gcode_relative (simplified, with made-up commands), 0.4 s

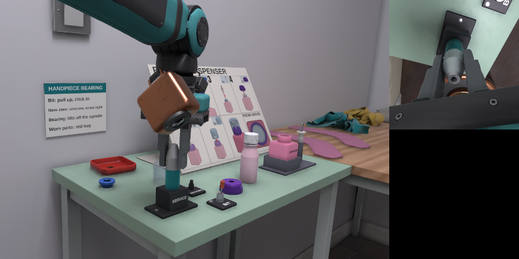R 702 36 93, 0 1 -100, 19 -98 -1, 25. Camera 176 -261 267, 88 43 -19, 45 -89 5

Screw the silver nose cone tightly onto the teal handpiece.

G91 G1 X0.5 Y0.0 Z1.6 A-0.2 B-0.1 C24.9 S34.8
